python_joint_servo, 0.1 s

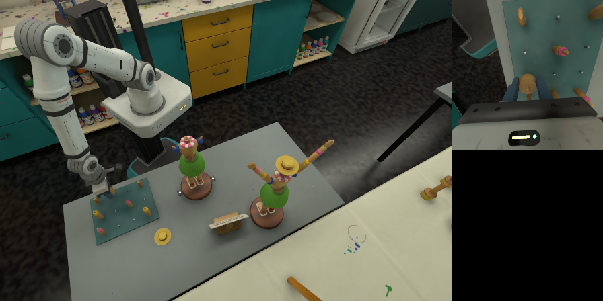R joints 67 38 126 1 16 48, 220 -386 780, 0 0 -100, 90 -44 0, 35. Torso joints 487. Base. Camera 843 -414 1662, -35 46 -82, 79 61 1
arm.servo_j([1.178, 0.665, 2.192, 0.012, 0.281, 0.836])
arm.gripper.move(0.035)
torso.move(0.487)
base.move(0.000, 0.000, 0.000)

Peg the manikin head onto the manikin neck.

arm.servo_j([1.120, 0.535, 2.242, 0.009, 0.363, 0.898])
arm.gripper.move(0.000)
